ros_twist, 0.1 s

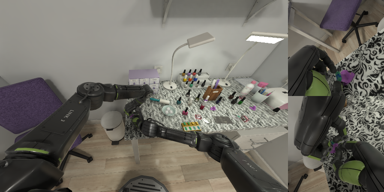R 438 145 777, 2 82 -57, 88 -29 -38, 0, tips 33 78 95, 29 110 121, 5 40 64, -10 37 59, -22 37 55. L 504 146 774, -13 -3 -99, 24 -97 0, 8, tips 17 -29 105, 18 -61 108, 7 -43 69, -10 -40 61, -21 -40 56. Base. Head 7 42. Camera 105 10 1331, 73 9 -68, 12 -99 0

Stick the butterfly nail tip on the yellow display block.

right_twist: {linear: {x: 0.000, y: 0.000, z: 0.000}, angular: {x: 0.00, y: 0.00, z: 0.00}}
right_gripper: {position: 0.000}
right_thumb: {thumb_x: 0.000, thumb_y: 0.000, thumb_z: 0.000}
right_index: {index_x: 0.000, index_y: 0.000, index_z: 0.000}
right_middle: {middle_x: 0.000, middle_y: 0.000, middle_z: 0.000}
right_ring: {ring_x: 0.000, ring_y: 0.000, ring_z: 0.000}
right_little: {little_x: 0.000, little_y: 0.000, little_z: 0.000}
left_twist: {linear: {x: 0.005, y: -0.001, z: 0.026}, angular: {x: 0.00, y: 0.00, z: 0.00}}
left_gripper: {position: 0.006}
left_thumb: {thumb_x: -0.002, thumb_y: -0.013, thumb_z: 0.005}
left_index: {index_x: 0.000, index_y: 0.000, index_z: 0.000}
left_middle: {middle_x: 0.000, middle_y: 0.000, middle_z: 0.000}
left_ring: {ring_x: 0.000, ring_y: 0.000, ring_z: 0.000}
left_little: {little_x: 0.000, little_y: 0.000, little_z: 0.000}
cmd_vel: {linear: {x: 0.000, y: 0.000}, angular: {z: 0.00}}
head: {pan: 0.00, tilt: 0.00}
